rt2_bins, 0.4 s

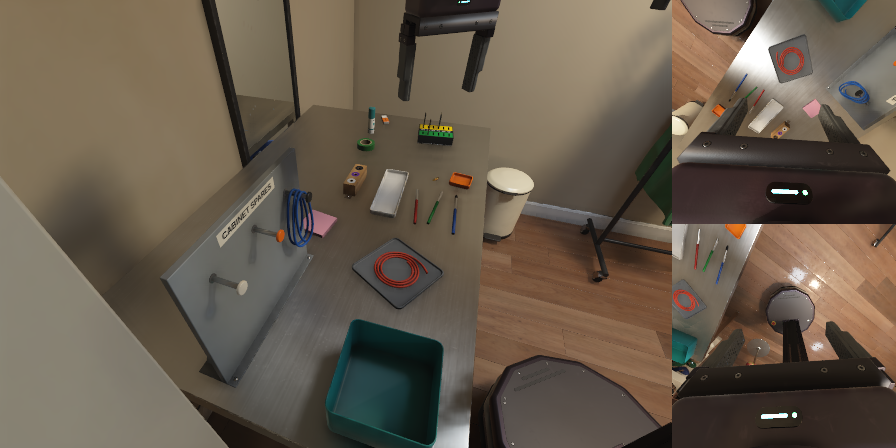R 375 35 1324, 0 0 -100, 0 -100 0, 110. L 357 500 1244, -1 0 -100, 3 100 0, 96. Camera -65 790 1413, 72 -22 -66, -31 -95 -2

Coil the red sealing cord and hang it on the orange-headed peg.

0 128 128 128 128 128 128 0 128 146 58 129 128 113 187
